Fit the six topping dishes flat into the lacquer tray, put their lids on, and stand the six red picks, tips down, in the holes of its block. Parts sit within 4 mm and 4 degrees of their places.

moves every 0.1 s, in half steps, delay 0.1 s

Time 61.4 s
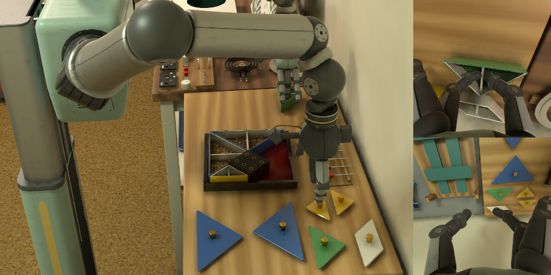C533 R547701500499600500497500600040t500470645i523600631m500528646r477600631e479607477 L555757692500599485498515599000t500511645i523399631m500494647r477400631e489653720

Li500506505r500506505
Li500506505m500522488r500506505
L498494498i500507505r500507505
L498482498r500507504
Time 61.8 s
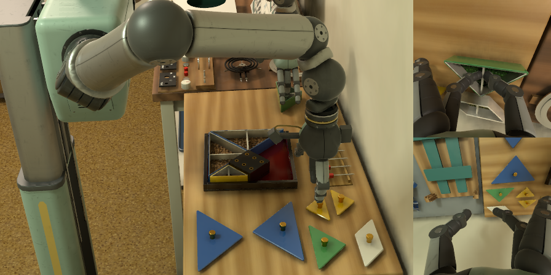C533 R547701500499600500497500600040t500470645i523600631m500528646r477600631e479607477 L555757692500599485498515599000t500510645i523406637m500495646r477407637e489653720

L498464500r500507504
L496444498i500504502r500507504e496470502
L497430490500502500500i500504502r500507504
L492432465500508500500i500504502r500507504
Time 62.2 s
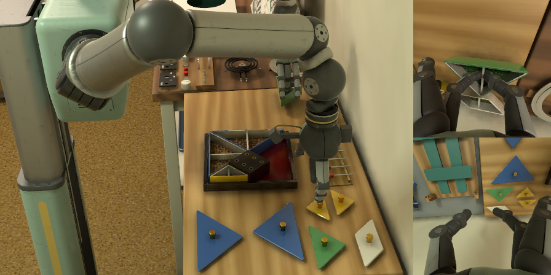C533 R547701500499600500497500600040t500470645i523600631m500528646r477600631e479606476 L555748691500599484499516599000t500510645i523413641m500495646r477415642e487647721

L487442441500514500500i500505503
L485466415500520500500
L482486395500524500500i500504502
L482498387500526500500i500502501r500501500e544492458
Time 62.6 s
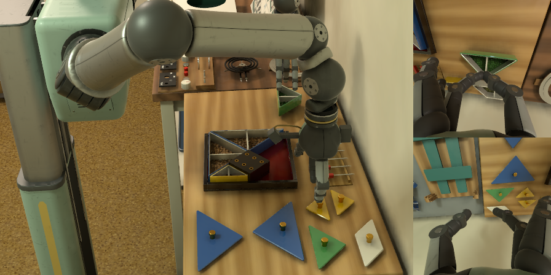C533 R547701500499600500497500600040t500470645i523600631m500528646r477600631e479606477 L552738676499599484511516598000t500509644i523418644m500498645r477421645e491644718

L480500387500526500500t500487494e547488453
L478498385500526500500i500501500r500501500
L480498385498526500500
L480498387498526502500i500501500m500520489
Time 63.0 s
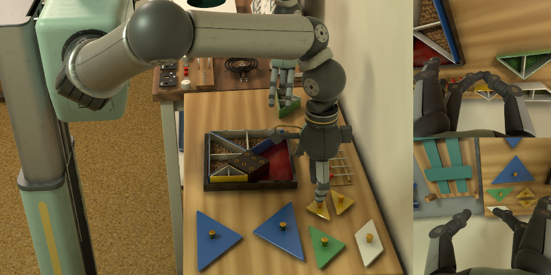C533 R547702500499600500497500600040t500470645i523600631m500528646r477600631e479606477 L549738651496599485530515594000t500509644i523420644m500497645r477422645e501642707

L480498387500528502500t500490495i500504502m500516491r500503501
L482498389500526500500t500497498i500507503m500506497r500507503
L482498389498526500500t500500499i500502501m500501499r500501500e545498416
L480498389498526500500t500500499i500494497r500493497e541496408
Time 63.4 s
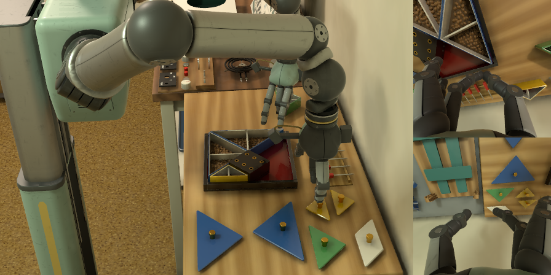C533 R547702500499600500497500600040t500470645i523600631m500528646r477600631e479606477 L545738625492599487548516586000t500510644i523425646m500497646r477426647e511642690

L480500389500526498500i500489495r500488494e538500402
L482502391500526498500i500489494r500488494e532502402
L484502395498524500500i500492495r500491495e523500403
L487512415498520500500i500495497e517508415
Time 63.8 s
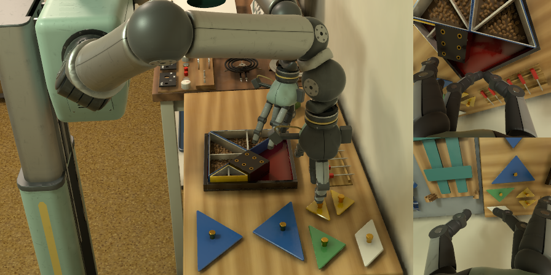C533 R547702500499600500497500600040t500470645i523600631m500528646r477600631e479607477 L542738600490599488565515575000t500511644i523414641m500496646r477414641e518642669

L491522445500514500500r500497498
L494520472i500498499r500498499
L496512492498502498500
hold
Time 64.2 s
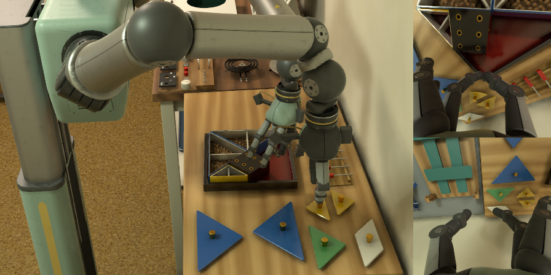C533 R547702500499600500497500600040t500470645i523600631m500528646r477600631e479606477 L540742589489599490571515569000t500511644i523410639m500496646r477410638e520644660

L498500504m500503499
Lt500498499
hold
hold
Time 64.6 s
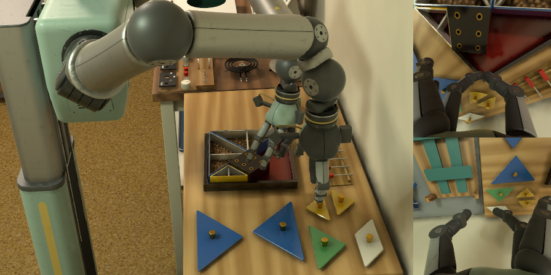C533 R547702500499600500497500600040t500470645i523600631m500528646r477600631e479607477 L540743589489599489571515568000t500511644i523410639m500496646r477410638e520644661

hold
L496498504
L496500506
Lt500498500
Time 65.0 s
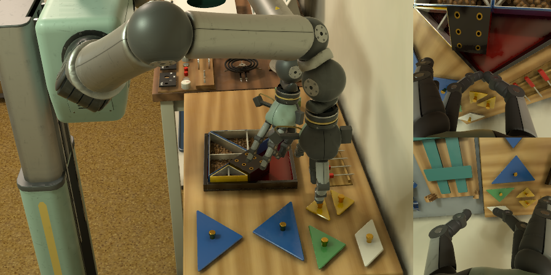C533 R547702500499600500497500600040t500470645i523600631m500528646r477600631e479607477 L540743589489599489571515568000t500511644i523410639m500496646r477410638e520644661

hold
hold
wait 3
L500498508500498500500t500499499i500498499m500501499r500499499
L501498520500496500500t500505500i500494495m500493500r500494496
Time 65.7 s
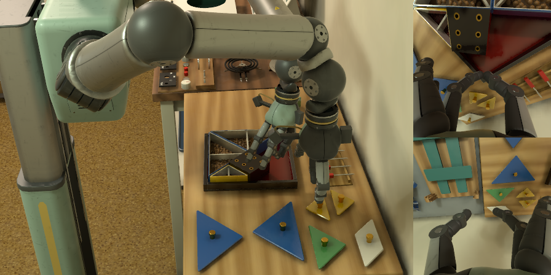C533 R547702500499600500497500600040t500470645i523600631m500528646r477600631e479607477 L540743590489599489571515569000t500511644i523409638m500496646r477410638e520644662

L505498548500490500500t500512500i500490492m500484501r500490492
L508498577500482500500t500514501i500489492m500482501r500490492
L510498601500476500500t500510501i500493495m500487501r500493494
L514498615500472500500i500496497m500494500
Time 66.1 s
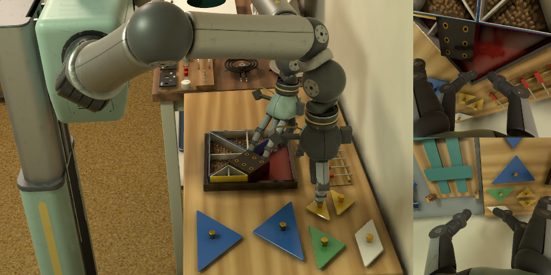C533 R547702500499600500497500600040t500470645i523600631m500528646r477600631e479607477 L542743605491599488562515577025t500522645i523398630m500479647r477399630e517645676

L513498617502472500500t500502500e469496590
L513498619502470500500e463496586
L515498617500470500500e459498580
L515500619500472500500
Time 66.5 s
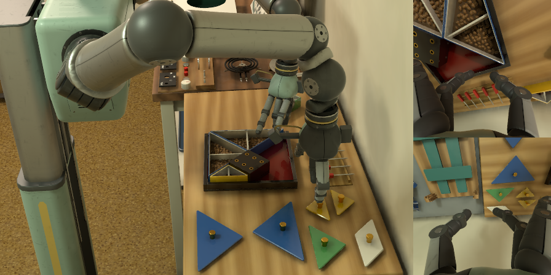C533 R547702500499600500497500600040t500470645i523600631m500528646r477600631e479607476 L546743631493599487543515589029t500524645i523397629m500478647r477398629e509644696

L515498619500472500500
L514500617500472500500
L515500619500470500500
L516500615500472500500
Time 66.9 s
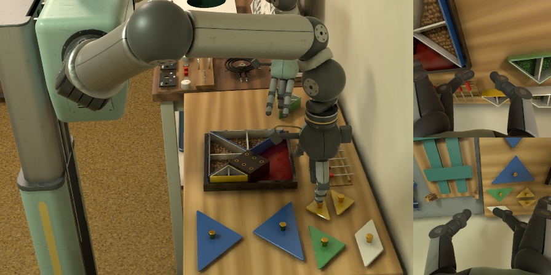C533 R547701500499600500497500600040t500470645i523600631m500528646r477600631e479606476 L549743657496599485522516596029t500524645i523397629m500478647r477398629e497646712

L514502611500472500500e462502538
L514508605500474500500e468502530
L512520581500480500500
L505530552500488500500
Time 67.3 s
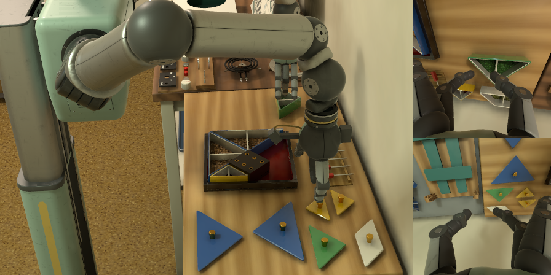C533 R547701500499600500497500600040t500470645i523600631m500528646r477600631e479606476 L552745679499599484504516599029t500524645i523397629m500478647r477398629e490647719

L500528528502494500500
L499516510
hold
L498500498
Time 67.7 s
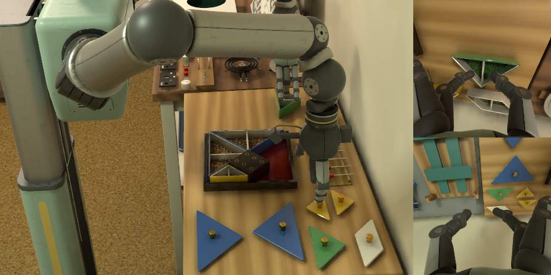C533 R547702500499600500497500600040t500470645i523600631m500528646r477600631e479606476 L553750683499599484501516599029t500524645i523397629m500478647r477398629e489649720

hold
hold
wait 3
L498498498
hold
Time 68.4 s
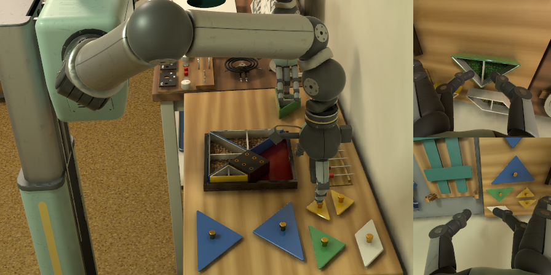C533 R547701500499600500497500600040t500470645i523600631m500528646r477600631e479606476 L553750683499599485501515599029t500524645i523397629m500478647r477398629e490649719

L498498498
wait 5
L496500500t500496500m500503500
L496504500500498498500t500495500m500505500
L496512500t500495500
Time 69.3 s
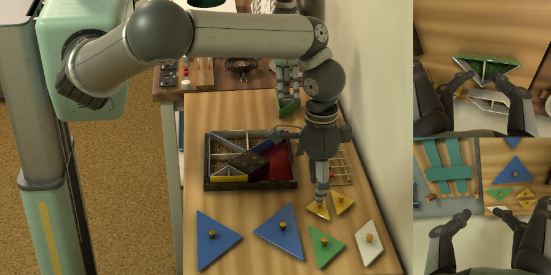C533 R547701500499600500497500600040t500470645i523600631m500528646r477600631e479606476 L553750682499599485501515599026t500523645i523397629m500479647r477398629e489650720

L496520500t500495500m500505500
L498522500498500500500t500495500m500505500
L498522500t500495500m500505500
L498516498t500495500m500505500
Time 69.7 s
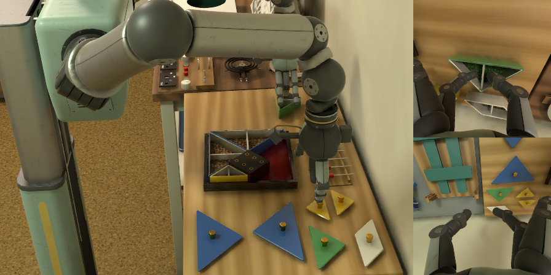C533 R547701500499600500497500600040t500470645i523600631m500528646r477600631e479606476 L553755683500599484501516599015t500517645i523397629m500485647r477398629e490652719

L498508498t500495500m500505500
L498502500t500495500m500505500
Lt500495500m500505500
Lt500495500m500505500
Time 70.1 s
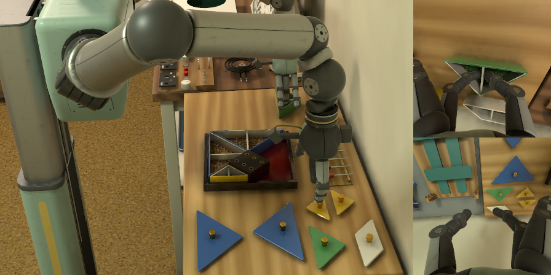C533 R547701500499600500497500600040t500470645i523600631m500528646r477600631e479606476 L553757682500599484501516599004t500512645i523397629m500490647r477398629e490653719

Lt500499500m500501500
Lt500494497i500502501m500509496r500502502
Lt500489494i500505504m500517491r500504503
Lt500486493i500506505m500522488r500506505
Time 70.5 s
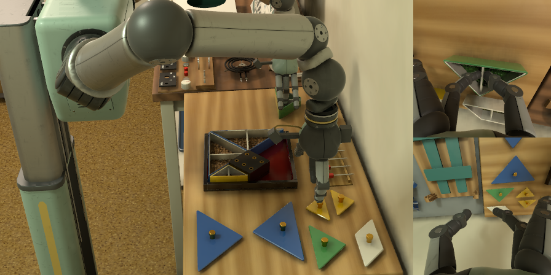C533 R547701500499600500497500600040t500470645i523600631m500528646r477600631e479606476 L553757682500599484501516599000t500510645i523400631m500493646r477399631e490653719

Li500506505r500506505
Lt500486493i500506505r500506505
Li500506505r500507505
Li500507505r500507504
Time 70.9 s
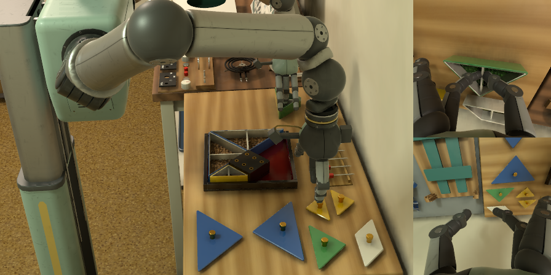C533 R547701500499600500497500600040t500470645i523600631m500528646r477600631e479606476 L553757682500599484501516599000t500509644i523406636m500493646r477407636e490653719

L498492500i500507504r500507504
L498472500i500504502r500507504
L496450500i500504502r500506504
L494434492500502500500i500506503r500506503
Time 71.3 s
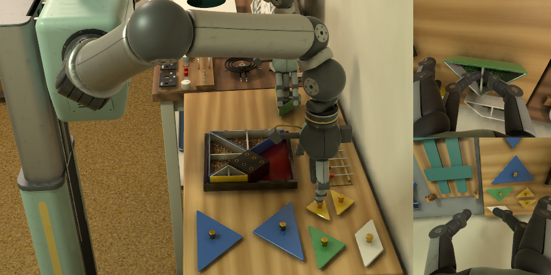C533 R547701500499600500497500600040t500470645i523600631m500528646r477600631e479606476 L553752682500599484501516599000t500509644i523413641m500493646r477415641e489651720

L495426480500504500500i500507504r500506503e500464496
L493436454500512500500r500506503e513466485
L486456427502518500500i500504502e523476477
L483476403502524500500e538486464
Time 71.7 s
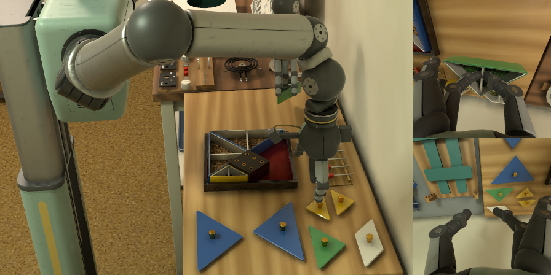C533 R547701500499600500497500600040t500470645i523600631m500528646r477600631e479606477 L551739673499599484509516598000t500509644i523420644m500493646r477422645e490644718

L482490389500528500500e547492455
L480496385500528502500e551498449
L480496385500528500500e553496439
L480498387500528500500e552494435
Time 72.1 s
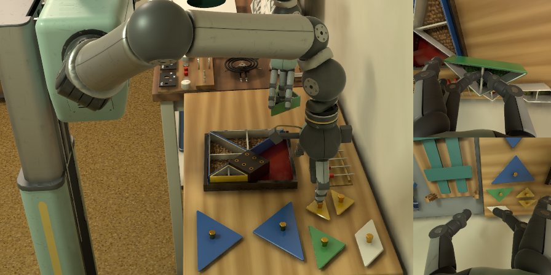C533 R547701500499600500497500600040t500470645i523600631m500528646r477600631e479606477 L548738648496599486529515594000t500509644i523421645m500493646r477423645e500643708

L480498385498528500500e552496425
L482498389498528500500
L482498385500530500500
L482498387500528500500
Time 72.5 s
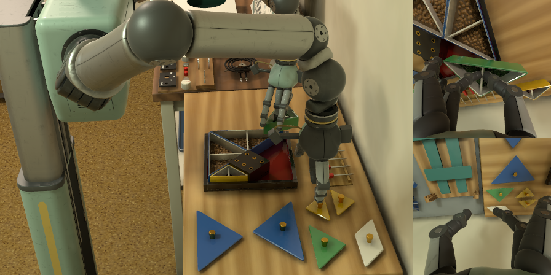C533 R547701500499600500497500600040t500470645i523600631m500528646r477600631e479606477 L544738622492599487549515586000t500509644i523421645m500493646r477423645e511642690

L482498387498528500500
L482498389498528500500e532498400
L484502397500526500500e526498401
L487512417500520498500e517504417
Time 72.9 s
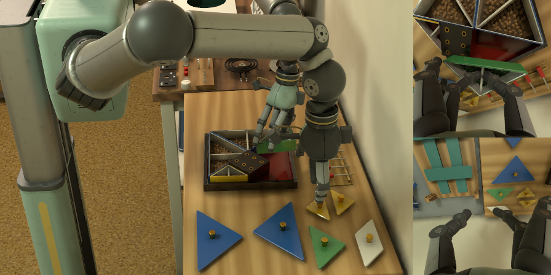C533 R547702500499600500497500600040t500470645i523600631m500528646r477600631e479606476 L541738598489599489566516573000t500509644i523421645m500493646r477423645e518642669

L489520443498514498500
L496518472498508500500
L498510494
L498504502
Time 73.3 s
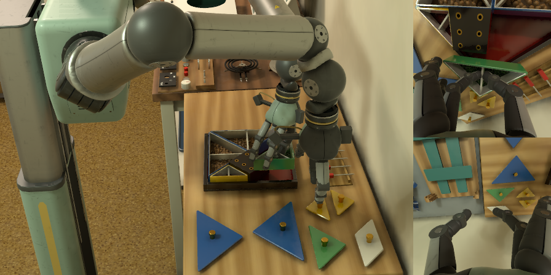C533 R547701500499600500497500600040t500470645i523600631m500528646r477600631e479607477 L540742589489599489571516568000t500509644i523421645m500493646r477423645e520644661

hold
hold
hold
hold
